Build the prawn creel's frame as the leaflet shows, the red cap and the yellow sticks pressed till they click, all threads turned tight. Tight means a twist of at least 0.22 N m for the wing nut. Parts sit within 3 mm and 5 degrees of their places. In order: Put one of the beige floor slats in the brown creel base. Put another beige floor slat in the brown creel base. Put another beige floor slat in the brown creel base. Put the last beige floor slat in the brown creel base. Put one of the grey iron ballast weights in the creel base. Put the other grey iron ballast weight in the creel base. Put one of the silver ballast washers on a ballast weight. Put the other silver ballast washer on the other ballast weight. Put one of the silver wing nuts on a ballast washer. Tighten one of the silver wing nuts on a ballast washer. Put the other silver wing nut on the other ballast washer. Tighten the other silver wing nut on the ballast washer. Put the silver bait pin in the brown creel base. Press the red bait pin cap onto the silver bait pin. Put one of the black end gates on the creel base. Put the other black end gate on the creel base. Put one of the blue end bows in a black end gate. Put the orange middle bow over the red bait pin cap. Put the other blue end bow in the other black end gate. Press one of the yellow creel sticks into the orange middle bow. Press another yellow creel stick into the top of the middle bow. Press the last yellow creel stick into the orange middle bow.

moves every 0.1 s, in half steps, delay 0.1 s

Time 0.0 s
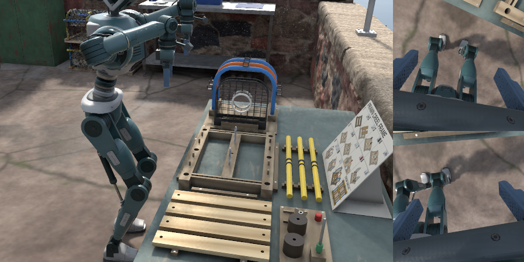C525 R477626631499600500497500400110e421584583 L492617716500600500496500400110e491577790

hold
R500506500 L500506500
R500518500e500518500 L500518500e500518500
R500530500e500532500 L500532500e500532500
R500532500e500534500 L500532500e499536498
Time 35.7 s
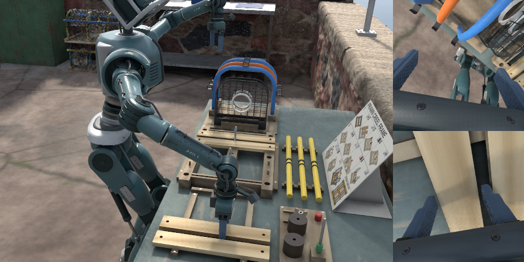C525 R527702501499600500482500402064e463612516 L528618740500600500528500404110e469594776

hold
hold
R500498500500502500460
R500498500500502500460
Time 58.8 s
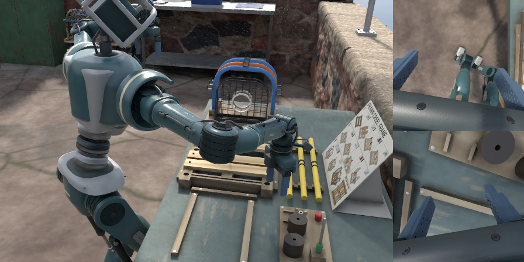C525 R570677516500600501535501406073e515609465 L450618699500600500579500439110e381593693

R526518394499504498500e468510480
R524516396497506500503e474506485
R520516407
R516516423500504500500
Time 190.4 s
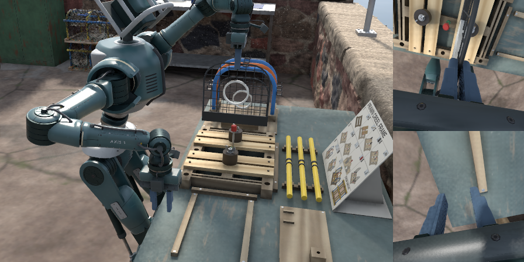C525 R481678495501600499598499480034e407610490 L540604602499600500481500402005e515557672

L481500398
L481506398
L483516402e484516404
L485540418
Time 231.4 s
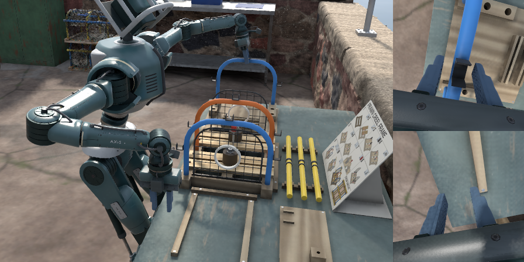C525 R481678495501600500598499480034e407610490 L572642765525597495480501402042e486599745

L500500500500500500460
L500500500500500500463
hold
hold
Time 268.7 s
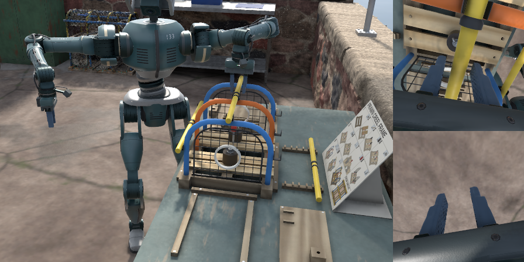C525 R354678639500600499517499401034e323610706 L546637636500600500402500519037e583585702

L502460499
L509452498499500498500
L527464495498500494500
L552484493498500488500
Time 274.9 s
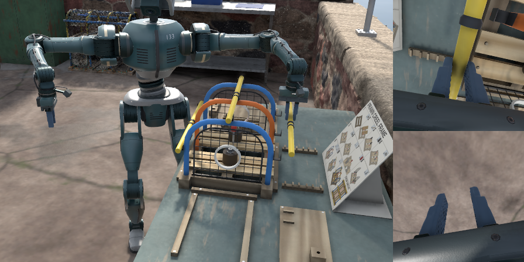C525 R354678639500600499517499401034e323610707 L595662626500600499402501520019e586599701

L458506506
L474506504
L488504502
L497502500
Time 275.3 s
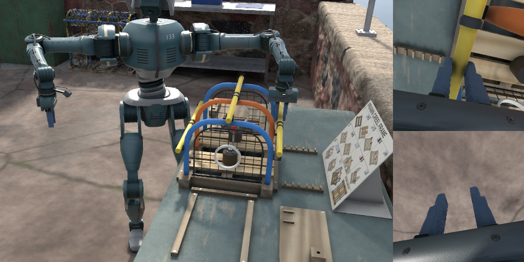C525 R354678639500600499517499401034e323610707 L589663627500600499402500520019e586600703

hold
hold
L498506504501500502500
L496512508
L498516507
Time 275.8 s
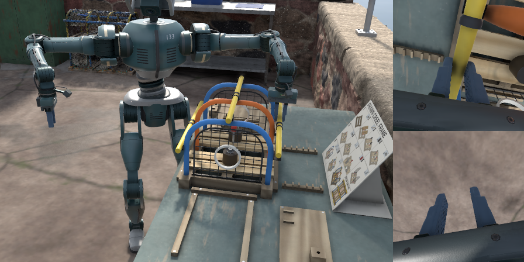C525 R354678639500600499517499401034e323610707 L589664628499600500402499519019e586600703

L500516503
L500516500
L500518500
L500516500
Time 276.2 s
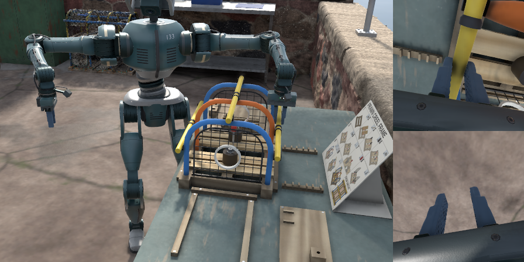C525 R354678639500600499517499401034e323610707 L588668628499600500402499519019e587602703

L500514500
hold
L500502500
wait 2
L500508500
L500516500
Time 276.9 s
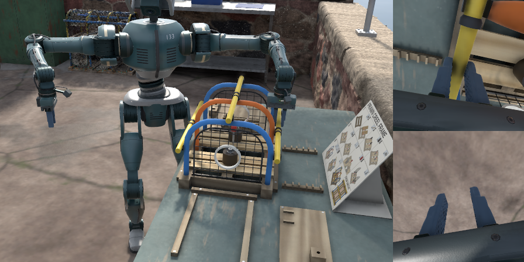C525 R354678639500600499517499401034e323610706 L588670628499600500402499519019e587602703

L500526500
L501534502
L501540502e499504493
L501546502
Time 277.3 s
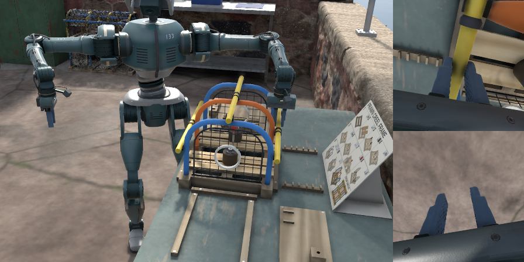C525 R354678639500600499517499401034e323610706 L588670628500600499402500519019e586602702

hold
hold
L503536503
L501526504
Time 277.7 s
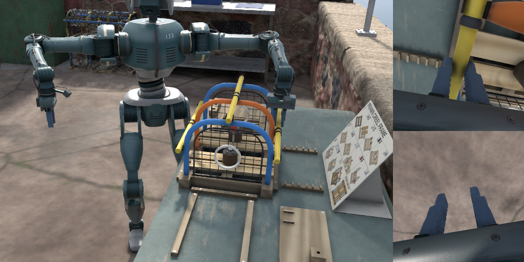C525 R354679639500600499517499401034e323610706 L588670628500600498402500520019e586602702

L501514504
L500500503
L500494503
L501488502
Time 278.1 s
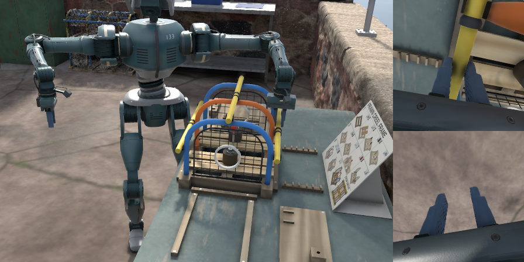C525 R354678639500600499517499401034e323610707 L588670628499600499402500520019e587602703

L501488502503500500500
hold
hold
L503502503
L503510503
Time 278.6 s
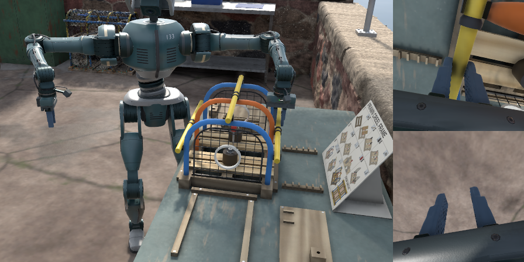C525 R354678639500600499517499401034e323610707 L588669628500600500402500520019e586601703

L503518503
L503522503
L503532503
L503542503
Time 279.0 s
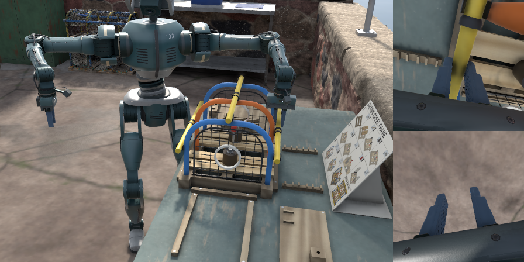C525 R354678639500600499517499401034e323610706 L588670628499600499402499520019e586602702

L503550503
L503554503
L503554503
L501548504
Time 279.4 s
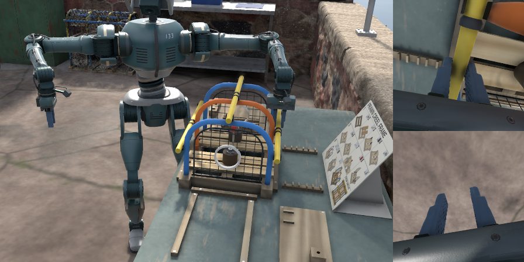C525 R354679639500600499517499401034e323610706 L588671628500600498402500520019e586602702

L501536504
L501524504
L503508503
L503494503
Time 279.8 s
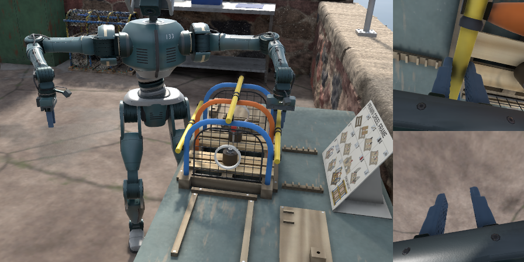C525 R354678639500600499517499401034e323610707 L588671628500600499402500520019e587603703

L503484503
L500478503
hold
L503492503
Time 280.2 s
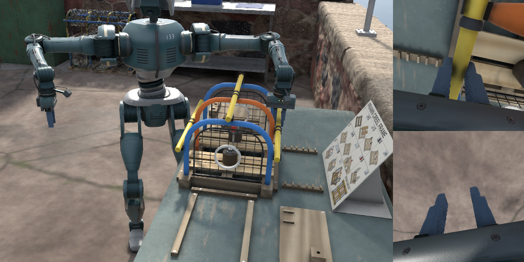C525 R354678639500600499517499401034e323610707 L588669628500600500402500520019e587602703

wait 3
L503498503
L503502503
L503506503
L503506503503500500518e498492494
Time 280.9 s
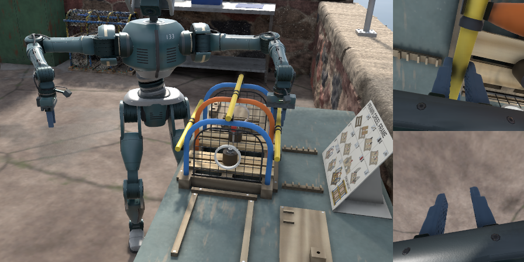C525 R354678639500600499517499401034e323610707 L588670628499600499402500520019e587602703

Le498492494
hold
L500502500
L499498498
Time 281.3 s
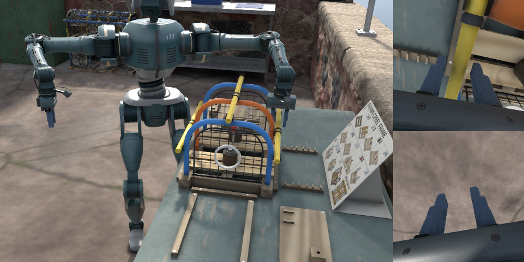C525 R354678639500600499517499401034e323610706 L588670628500600500402499520037e586601702

L500490500
L500474500
L500450500
L499428498
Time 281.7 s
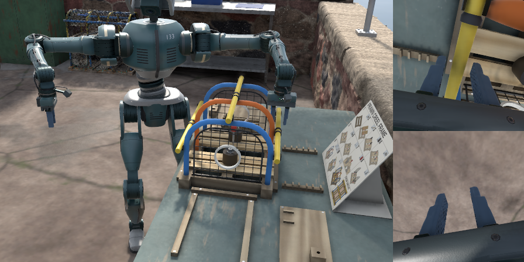C525 R354678639500600499517499401034e323610706 L588664628500600500402499520037e586600703

L498412501
L500404500
L500406500e494470500
L497416500e492466494
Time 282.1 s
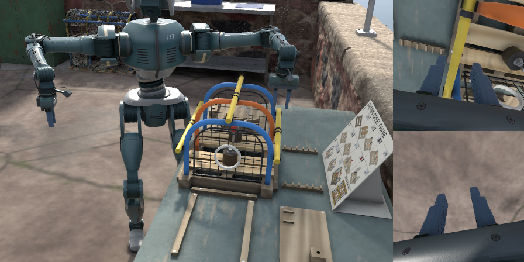C525 R354678639500600499517499401034e323610707 L588644628500600500402500520037e586595703

L497432500
L500448500
L500466500
L500480500
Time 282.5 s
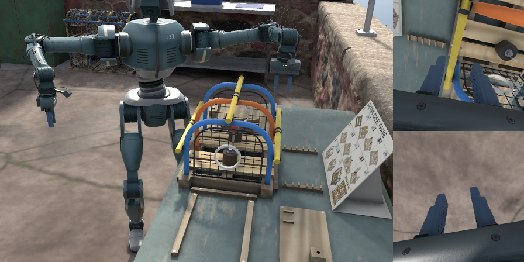C525 R354678639500600499517499401034e323610706 L588632628500600501402500520037e585590702

L500490500
hold
hold
hold
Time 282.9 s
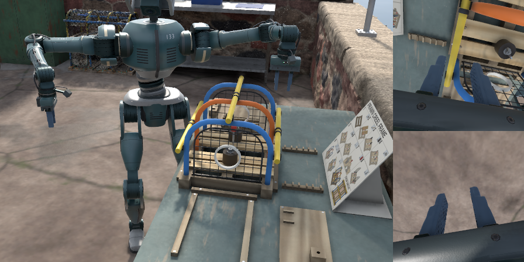C525 R354678639500600499517499401034e323610706 L588631628500600501402500520037e584590702

hold
hold
hold
hold
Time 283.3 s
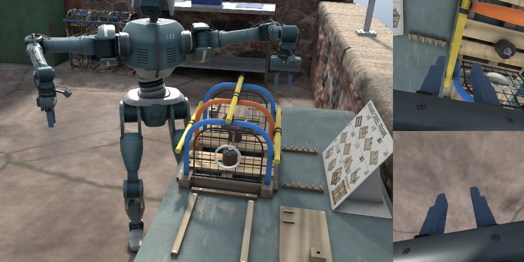C525 R354678639500600499517499401034e323610706 L588631628500600501402500520037e584590702

hold
hold
hold
hold
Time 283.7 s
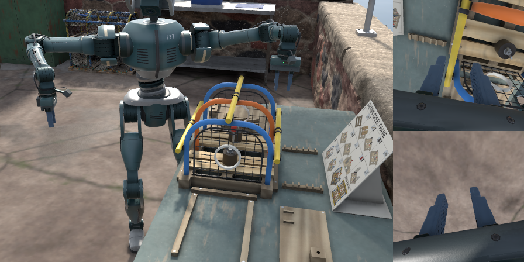C525 R354678639500600499517499401034e323610706 L588631628500600501402500520037e584590702

done
